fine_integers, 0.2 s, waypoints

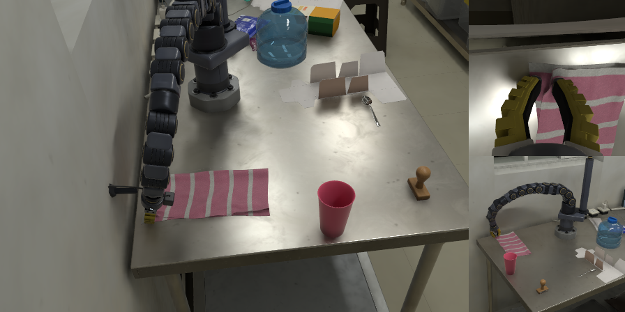R 212 -455 27, -39 3 -92, -57 78 27, 14. Camera 827 -797 791, -51 53 -68, 76 64 -7
21181,-45511,2702,9160,-26091,-2256,1380

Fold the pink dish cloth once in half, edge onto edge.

22073,-45716,3456,9626,-26585,-902,1200
